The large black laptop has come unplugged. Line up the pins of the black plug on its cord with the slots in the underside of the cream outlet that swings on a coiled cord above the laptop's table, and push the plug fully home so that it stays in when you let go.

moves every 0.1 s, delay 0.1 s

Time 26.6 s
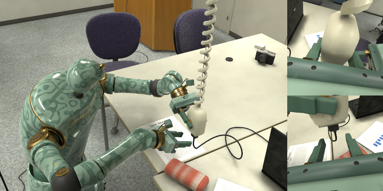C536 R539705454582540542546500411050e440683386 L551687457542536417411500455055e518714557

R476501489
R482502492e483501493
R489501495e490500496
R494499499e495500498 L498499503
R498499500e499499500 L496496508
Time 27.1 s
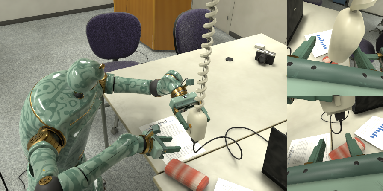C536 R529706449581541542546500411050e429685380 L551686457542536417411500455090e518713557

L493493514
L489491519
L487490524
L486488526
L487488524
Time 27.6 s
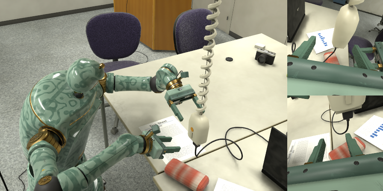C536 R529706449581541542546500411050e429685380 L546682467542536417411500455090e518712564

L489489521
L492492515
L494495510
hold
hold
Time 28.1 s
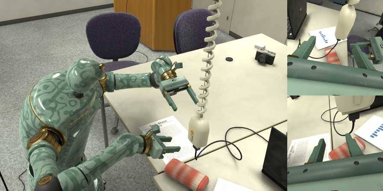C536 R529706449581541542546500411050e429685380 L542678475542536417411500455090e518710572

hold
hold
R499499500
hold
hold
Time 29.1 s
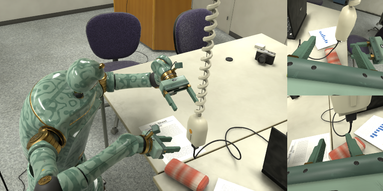C536 R529706449581541542546500411050e429685380 L542678475542536417411500455090e518710572

hold
hold
hold
hold
hold
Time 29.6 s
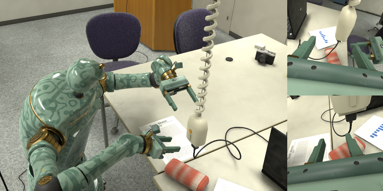C536 R529706449581541542546500411050e429685380 L542678475542536417411500455090e518710572

done
